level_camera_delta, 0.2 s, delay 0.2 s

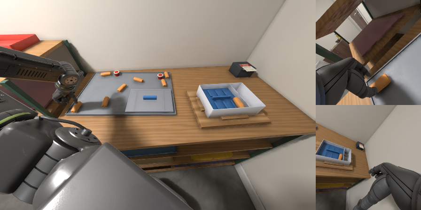R 454 83 42, 0 100 0, 54 0 84, 81, tips 13 -10 103, 18 89 104, 3 90 105, -11 90 102, -24 88 86. L -459 407 383, 0 100 0, 100 0 -1, 20, tips 12 -17 105, 12 -62 105, 5 -36 62, -8 -34 55, -18 -33 50. Base. Head 33 48. Camera 472, 0 75 66, 100 0 0

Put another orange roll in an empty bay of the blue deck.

R500500500 L500504500500499500499t500500500i501499500m500500500l500500500 B500500500
